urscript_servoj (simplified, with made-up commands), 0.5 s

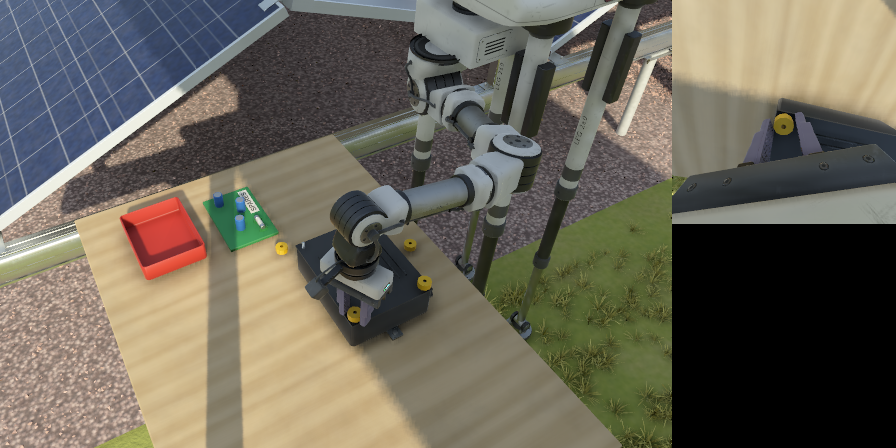R joints -79 99 81 77 84 101 156, 692 383 87, 0 0 -100, 42 -91 0, 32. Torso joints 558. Base. Camera 1036 902 914, -36 -61 -70, -86 51 0
servoj([-1.3856, 1.7216, 1.4093, 1.3468, 1.4582, 1.7582, 2.7207])
rq_move(182)
set_torso([0.558])
set_base([0.000, 0.000, 0.0000])

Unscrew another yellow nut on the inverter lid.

servoj([-1.3853, 1.7245, 1.4125, 1.3476, 1.4560, 1.7566, 2.6627])
rq_move(221)
set_base([0.000, 0.000, -0.0001])
